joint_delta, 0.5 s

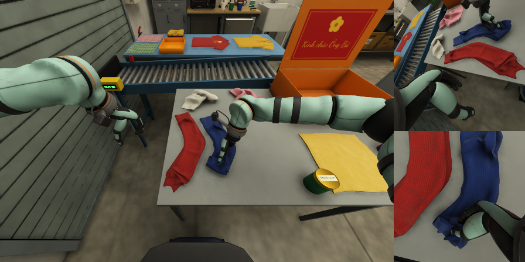R joints 98 54 -92 98 -89 83 -119, 443 -85 29, -75 42 -51, 44 -25 -86, 4, tips 13 31 104, 18 47 105, 4 49 104. L joints 94 82 -66 123 119 -90 62, 457 206 150, -29 17 -94, -81 47 34, 50, tips 13 -8 104, 17 -70 105, 3 -71 105. Torso joints 150. Base. Head 0 36. Camera 212 1 475, 64 0 -77, 0 -100 0

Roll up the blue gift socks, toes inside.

R510505500511493502511526t500488500i500512500m500516501 L500499500499500500500499t500500500i500500500m500500500
